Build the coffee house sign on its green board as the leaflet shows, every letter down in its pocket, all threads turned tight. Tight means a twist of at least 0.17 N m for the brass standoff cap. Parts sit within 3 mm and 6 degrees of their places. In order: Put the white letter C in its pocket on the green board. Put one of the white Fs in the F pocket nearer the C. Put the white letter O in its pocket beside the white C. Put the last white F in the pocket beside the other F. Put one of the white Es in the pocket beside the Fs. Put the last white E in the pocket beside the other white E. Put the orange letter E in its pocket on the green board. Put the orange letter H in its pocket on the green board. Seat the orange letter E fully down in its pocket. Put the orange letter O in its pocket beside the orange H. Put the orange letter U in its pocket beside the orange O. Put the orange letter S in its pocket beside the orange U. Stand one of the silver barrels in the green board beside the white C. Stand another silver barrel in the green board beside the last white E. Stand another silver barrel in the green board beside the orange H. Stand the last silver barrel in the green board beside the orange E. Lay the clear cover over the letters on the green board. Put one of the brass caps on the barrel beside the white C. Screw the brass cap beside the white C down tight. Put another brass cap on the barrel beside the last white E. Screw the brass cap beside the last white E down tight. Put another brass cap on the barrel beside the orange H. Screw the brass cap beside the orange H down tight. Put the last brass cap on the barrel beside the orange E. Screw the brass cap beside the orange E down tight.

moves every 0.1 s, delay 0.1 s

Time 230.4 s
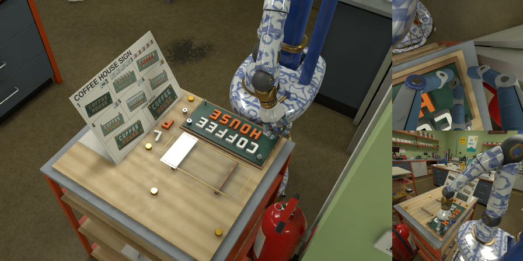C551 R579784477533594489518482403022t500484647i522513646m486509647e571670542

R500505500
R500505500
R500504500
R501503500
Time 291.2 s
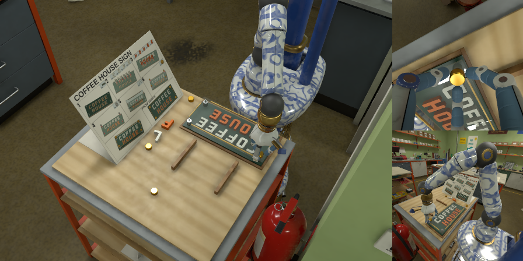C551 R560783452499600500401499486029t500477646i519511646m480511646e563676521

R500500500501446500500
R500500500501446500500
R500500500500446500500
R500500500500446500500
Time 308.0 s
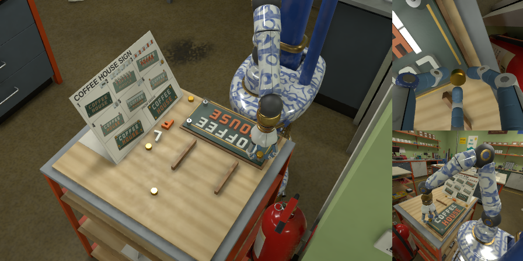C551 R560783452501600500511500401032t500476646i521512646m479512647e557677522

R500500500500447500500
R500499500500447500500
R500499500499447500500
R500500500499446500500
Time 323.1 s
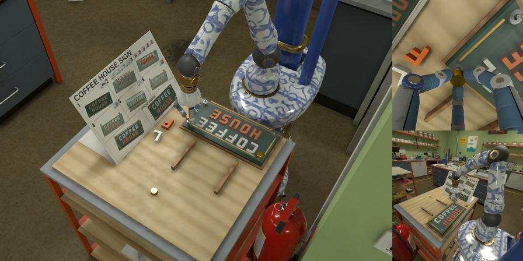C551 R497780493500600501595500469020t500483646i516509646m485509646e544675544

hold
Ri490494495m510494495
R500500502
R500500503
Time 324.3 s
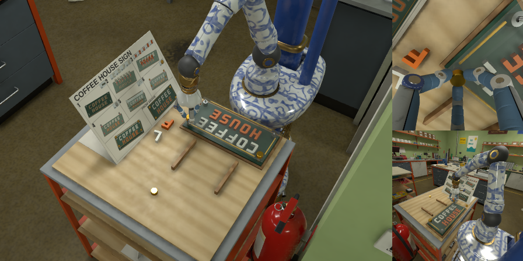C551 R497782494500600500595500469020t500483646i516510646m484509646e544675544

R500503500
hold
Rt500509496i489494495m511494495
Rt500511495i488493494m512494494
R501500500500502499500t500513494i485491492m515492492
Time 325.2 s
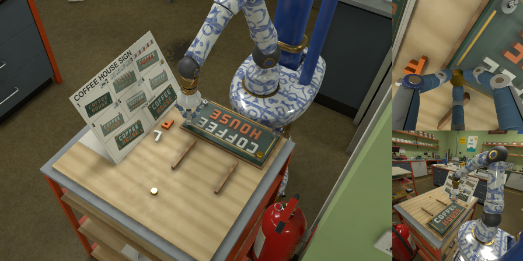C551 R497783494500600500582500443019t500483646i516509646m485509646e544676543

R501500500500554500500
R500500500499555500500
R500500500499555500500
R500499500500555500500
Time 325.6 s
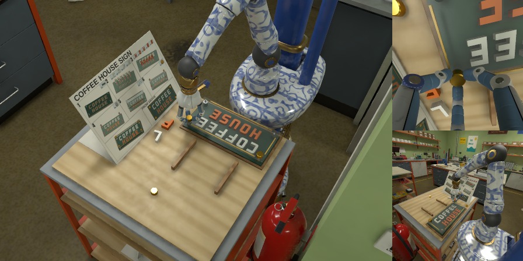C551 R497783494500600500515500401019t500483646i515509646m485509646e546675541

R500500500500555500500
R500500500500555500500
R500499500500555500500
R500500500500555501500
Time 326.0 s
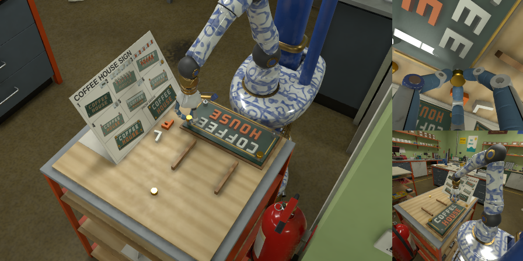C551 R497783494500600500437500422019t500483646i516509646m485509646e548675539

R500500500500555501500e502499499
R500499500499555500500
R500500500499555500500
R500500500500555500500
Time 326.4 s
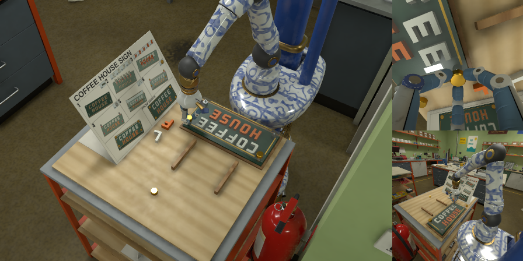C551 R497783494499600500400499494019t500483646i516509646m485509646e549675538

R500500500500555500500
R500500500500555501500
R500499500500555501500
R500499500500555500500
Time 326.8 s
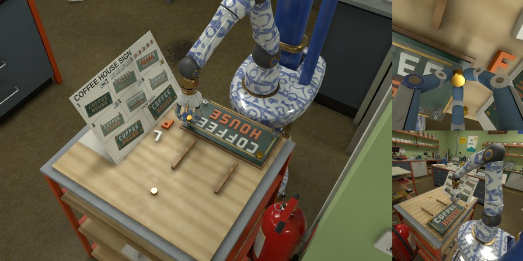C551 R497783494499600501429499570019t500483646i516509646m485509646e550675536

R500500500500555500500
R500500501500554501500i484493492m513491493
R500500501500555501500
R500500501500553500500
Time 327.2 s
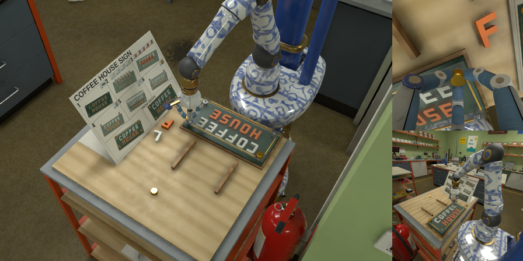C551 R497783494499600501503499600019t500483646i516509646m485509646e551675534

R500500501500546500500
R500500501500536500500
R500499501500520500500
hold
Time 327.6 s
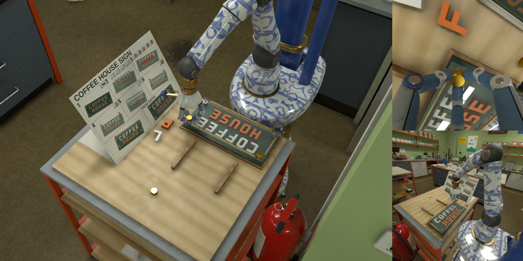C551 R497783494500600501561500579019t500483646i515509646m484509646e552675533

hold
R500500500500499500500t500510495i489494494m511493494
R500500500500496500500t500503498i496498498m504498498
R500500501500486500500t500499500i501500500m499500500
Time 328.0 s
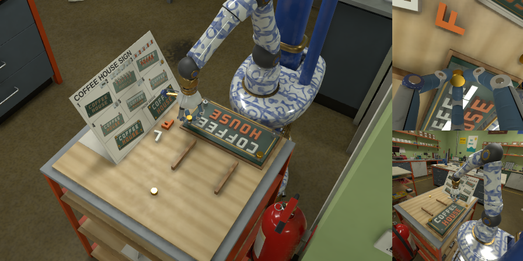C551 R497783494500600501562500579020t500483646i515510646m484509646e552675533

R500500501500474500500t500499500i501500500m499501500
R501500500500461500500t500499500i502501500m499501500e496500505
R501500500500452500500t500498500i502501500m499502500
R500499500500448500500t500497500i503502500m498502500
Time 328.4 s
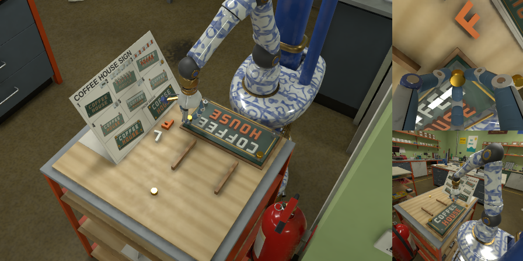C551 R497783494499600501520500598024t500480647i517511646m482510646e551675534

R500499500500447500500i502501500
R500500500500447499500t500498500
R500500500500448499500i501500500m499501500
R500500500500447500500t500499500
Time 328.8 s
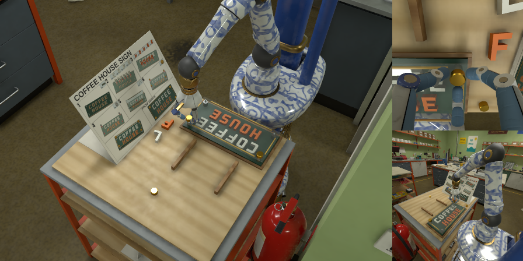C551 R497783494500600500444500583029t500477647i519512646m480511646e550675536

R500500500500448500500i501500500
R500500500500448500500i501500501m499500500
R500500500500447500500
R500500500500447500500
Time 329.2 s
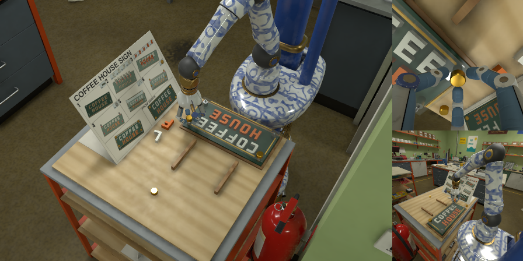C551 R497783494499600500402499518031t500476647i520512646m480512646e549675537

R500500500500447499500
R500500500501447499500
R500499500501448500500e495501506
R500499500500448500500
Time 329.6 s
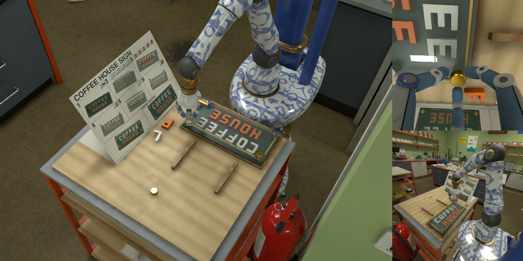C551 R497783494500600501418500442032t500476647i520512647m479512646e548675538

R499500500500447499500
R500500500500447499500
R500500500500447500500
R500500500500447500500
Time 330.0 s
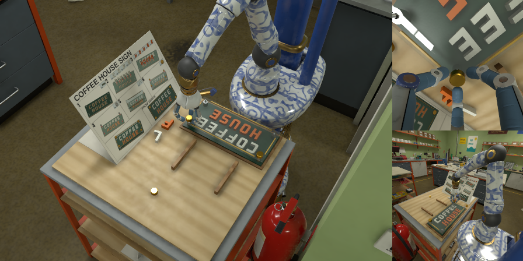C551 R497783494500600501485501401032t500476647i520512647m479512646e546675540

R500500500500448500500
R500500500500448500500
R500500500500447500500
R500500500500447499500
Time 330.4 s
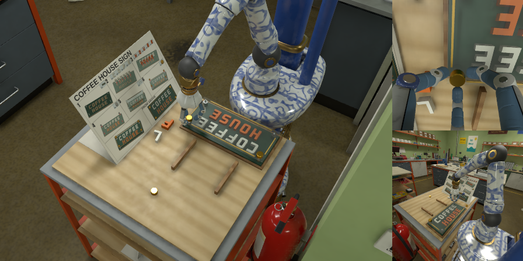C551 R497783494500600500560501420032t500476647i520512647m479512646e545675542

R500500500501448499500e493502508
R500500500500448500500
R500499500500447500500
R501500500500447500500
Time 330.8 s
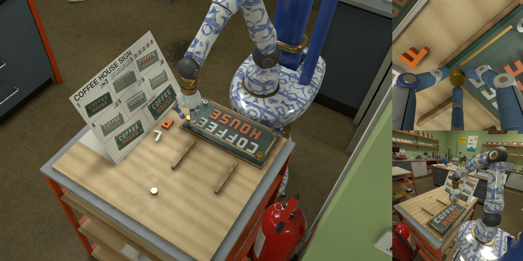C551 R497783494500600501599500487032t500476647i520512647m479512646e542676545

R500500500500449500500
R500500500500456499500
R500500500500466499500
R500500500500481500500
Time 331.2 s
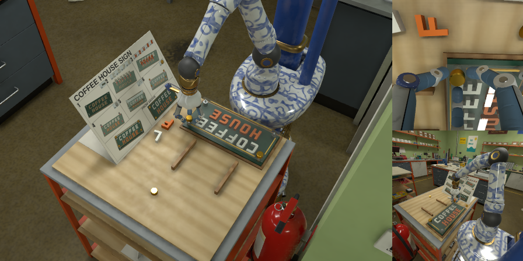C551 R497783494500600501584499555032t500476647i520512647m479512646e540677547

hold
hold
hold
R499499500500501500500t500503500i497498500m502499500
R499499500500502500500t500505500i495497500m504498500
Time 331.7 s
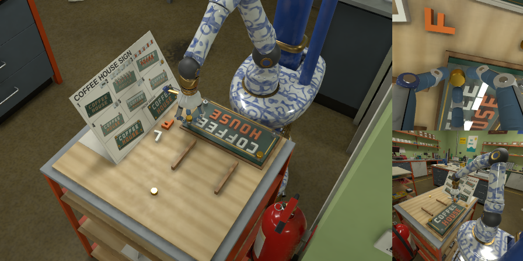C551 R497783494500600501578500563032t500476647i520512647m479512646e539677548

R500499500500503500500t500505500
R500500500500505500500t500505500i495497500m504498500
R500500500500513500500t500505500i499499499m504498500
R500500500500523500500t500501500i498499499m501500500
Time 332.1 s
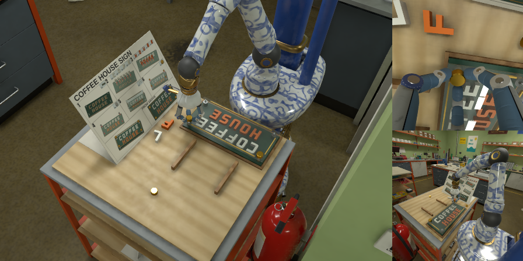C551 R497783494500600501581500559023t500481647i517510647m483510647e539677548

R500500500500536500500t500505497i491495496m506496497
R500500500500547501500t500509495i485492493m511492494
R500500500500552501500t500514493i481490490m515489491
R500499500500552500500t500513494m515490491
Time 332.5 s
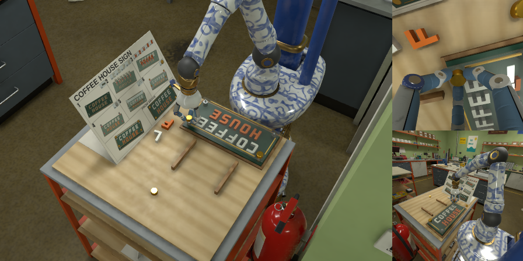C551 R497783494500600501599500511020t500482646i516509647m484510646e542676546

R500499500500552500500i482491490
R500499500500553501500
R500499500500553501500
R500499500500552500500
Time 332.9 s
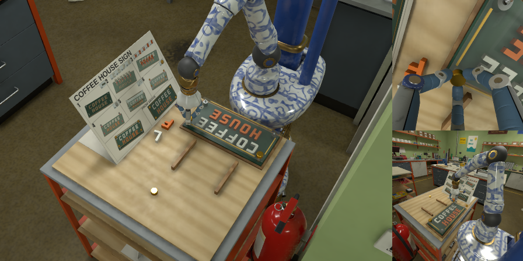C551 R497783494500600501578501437019t500483646i516508647m485509646e544676543

R500499500500552500500
R500499500500553501500
R500499500500553501500
R500499500500552501500e501499499
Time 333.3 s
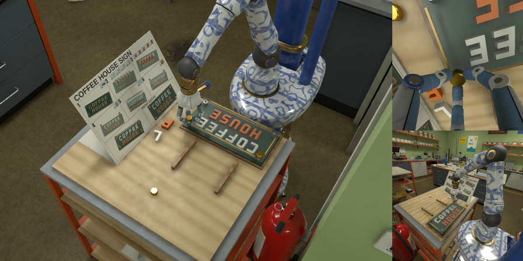C551 R497783494500600501509501400019t500483646i516508647m485509646e546675540

R500499500500552500500
R500499500499553500500
R500499500500553501500
R500499500500552501500
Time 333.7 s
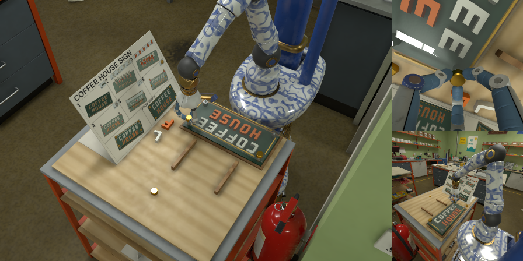C551 R497783494500600501435501424019t500483646i516508647m485509646e547675539

R499499500500552501500
R499499500500553500500
R499499500500553500500
R500499500500552501500
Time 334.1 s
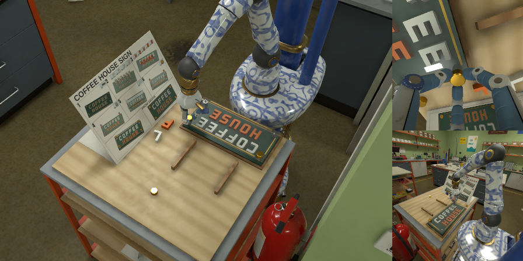C551 R497783494500600501400500493019t500483646i516508647m484509646e548675537

R500499500500553501500
R500499500500553501500
R499499500500552501500
R500499501500552501500
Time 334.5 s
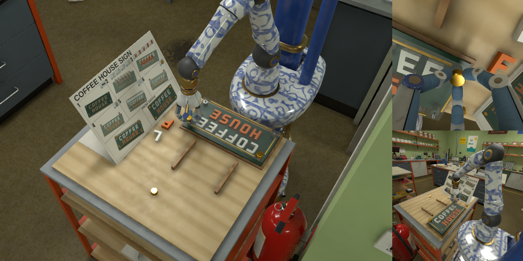C551 R497783494500600501425499567019t500482646i515508647m484509646e550675536

R500499501500553500500
R500499500500553500500
R500499500500553501500
R500499500500551501500
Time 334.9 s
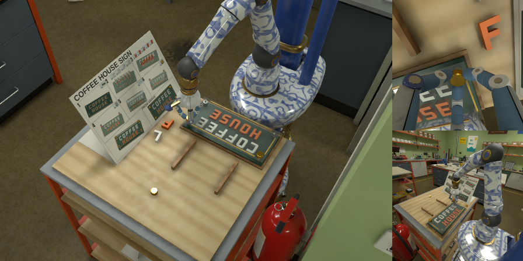C551 R497783494500600501495499600019t500482646i515508647m484509646e551675534

R500499500500543500500
R500499500500533500500i482492491
R500499500500519500500
Rt500511494i485493492m512493493
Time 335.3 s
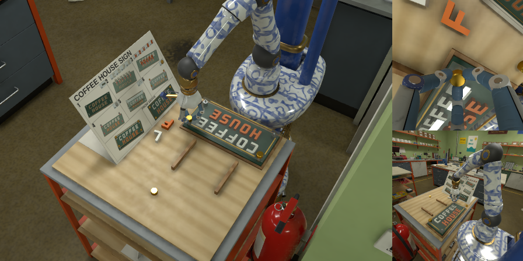C551 R497783494500600501557499582019t500483646i515509647m484509646e552675533

Rt500509496i487494494m510494495
hold
R500499501
hold
Rt500505498i493497497m506497497
R500499500500499500500t500501500i500500501m501500500
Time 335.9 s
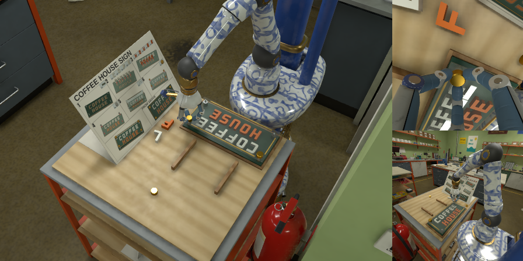C551 R497783494500600501561499579020t500482646i515509647m484509646e552675533

R500499500500492500500t500499500i501501500m499501500
R500500500500481500500t500498500i501501500m499501500e498500505
R500500500500468500500t500498499i502501499m498501499
R500500501500456500500t500497499i503501499
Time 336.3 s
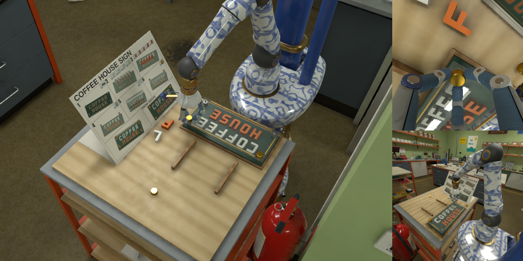C551 R497783494500600501544499590024t500480647i517510648m482510647e551675533

R500500500500450500500t500497500i503502500m497502500
R500500500500448500500i503502500m498501500
R500499500500447500500i502501500
R500499500500448499500t500499500
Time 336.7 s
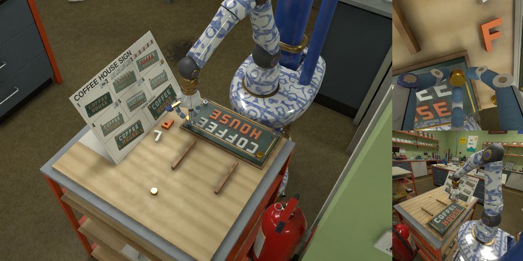C551 R497783494499600501470499596030t500477647i520512647m480511646e551675535

R500500500500448499500m500500501
R500500500500447500500
R500500500500448500500
R500500500500448499500
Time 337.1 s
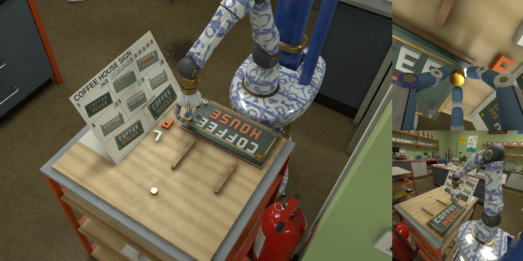C551 R497783494499600501411499546032t500476646i521512647m479512647e550675536

R500500500500447499500
R500500500500447499500
R500500500500448500500e495500506
R500500500500448500500
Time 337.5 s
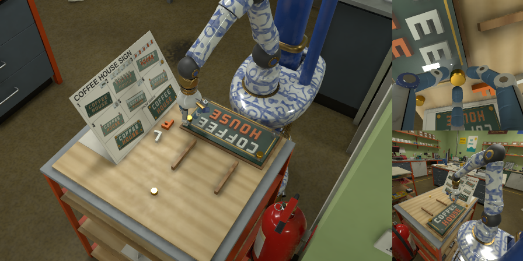C551 R497783494500600501405500468032t500476646i521512647m479511647e549675537

R500499500500448499500
R500500500500447499500
R500500500500448500500
R500500500500448500500
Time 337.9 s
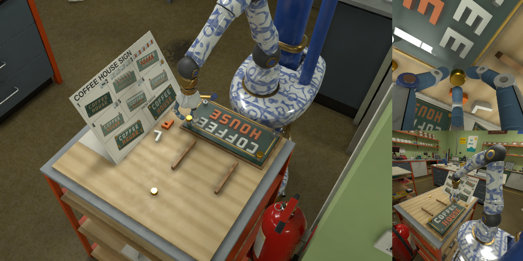C551 R497783494500600501456501410032t500476646i521512647m479511647e547675539

R500499500500447499500
R500500500500447499500
R500500500500448500500
R500500500500448500500
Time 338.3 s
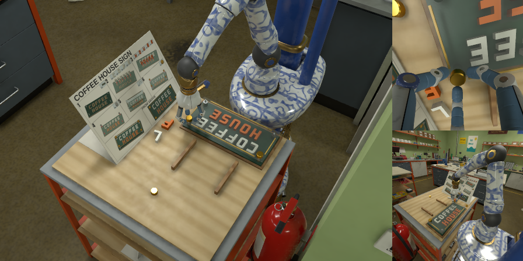C551 R497783494501600501534500406032t500476646i521512647m479511647e545675541

R500500500500448500500e494502507
R500500500500448500500
R500500501500448500500
R501500500500447499500
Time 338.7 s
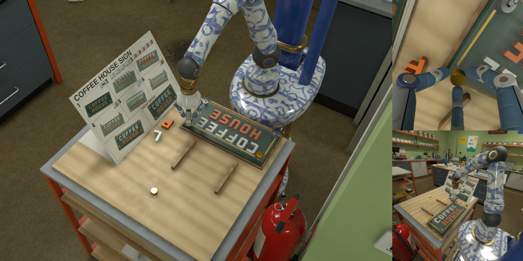C551 R497783494500600501591500458032t500476646i521512647m479511647e543676544

R500500500500448499500
R500500500500448500500
R500499500500452500500
R500499500500461500500
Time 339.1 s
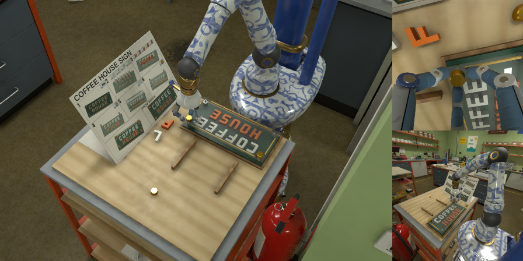C551 R497783494500600501594500535032t500476646i521512647m479511647e541677546

R500500500500474500500
R500500500500488500500
hold
hold
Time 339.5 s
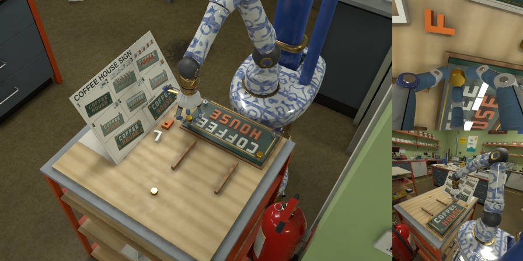C551 R497783494500600501578500563032t500476646i521512647m479511647e539677548

R501500500500502500500t500503500i497498500m503498500
R501501500500503500500t500505500i495497500m505497500
R501500499500503500500m505497500
R500500500500504500500t500505500i495497499m506497499
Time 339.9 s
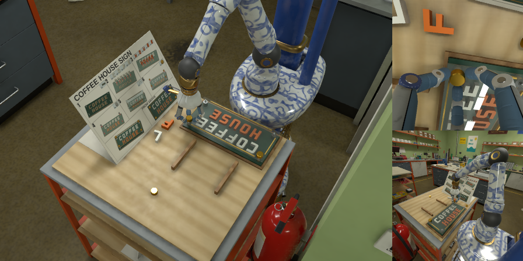C551 R497783494500600501580500561025t500480647i518510647m483510647e539677548

R500500500500513500500t500499500i499499499m506497499
R500500500499524500500t500503499i496497498m505498498
R500500500499536501500t500508496i489495495m510494495
R500500500500547501500t500513494i483492492m514490491
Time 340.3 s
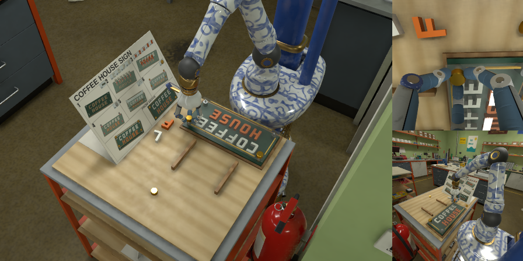C551 R497783494500600500593500537022t500480647i517509647m486509647e540677547

R500499500500552500500t500514493i482492490m515489490
R500499500500553500500i483492491
R500499501500552501500t500513494
R500499501500552501500
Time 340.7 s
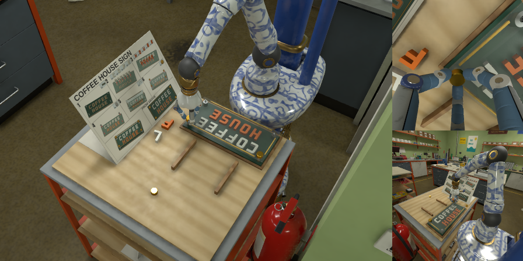C551 R497784494500600501592501462019t500481646i516509646m486508646e543676544

R500499500500552500500
R500499500500553500500
R500499501500553501500e502499498
R500499501500552501500
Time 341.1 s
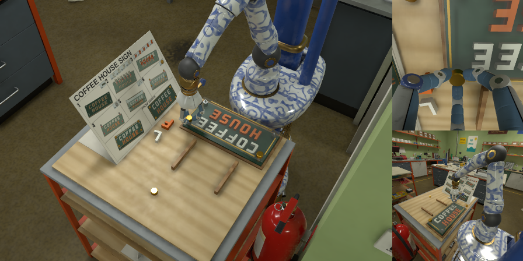C551 R497784494499600501537501407019t500481646i515509646m485508647e545675541

R500499500500553501500
R501499500500553500500
R501499500500553500500
R501499500500552501500i486491492m516489490
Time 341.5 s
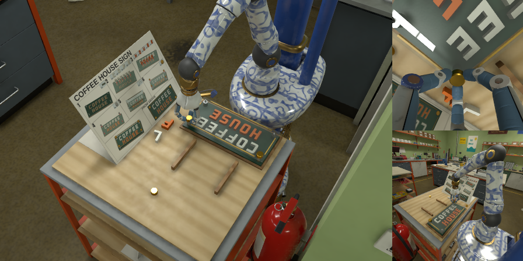C551 R497784494500600502460501409019t500482646i515509646m485508647e546675540

R501499500500552501500
R501499500500552501500
R501499500500553501500
R501499500499553501500
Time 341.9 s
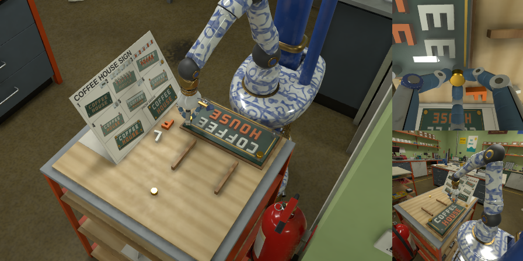C551 R497784494499600502406500465019t500482646i515509646m485508647e548675538

R501499500499553501500
R501499500500552500500
R500499499500552500500
R500499499500552501500
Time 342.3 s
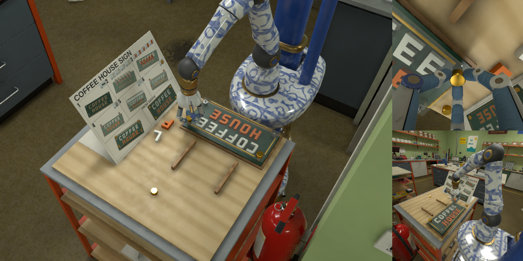C551 R497784494500600502410499543019t500482646i515509646m485508647e549675536

R501499500500552501500
R500499500500553501500
R500499500500553501500i485490492m515488490
R500499499500553501500
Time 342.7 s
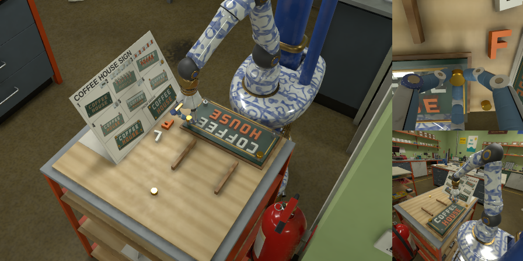C551 R497784494500600502467499594019t500482646i515509646m485508646e550675534

R500499499500553501500e501500500
R500499500500551501500
R500499500499543501500
R500499500499533500500
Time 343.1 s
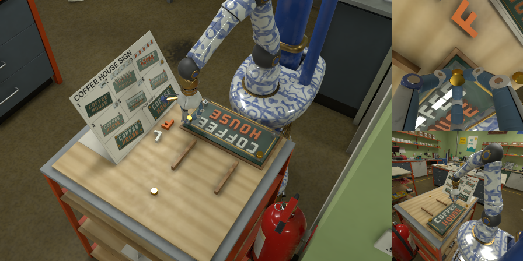C551 R497784494500600501542499591019t500482646i515509646m485508646e551675534

R499499500500519500500
hold
R500499500500501500500
hold
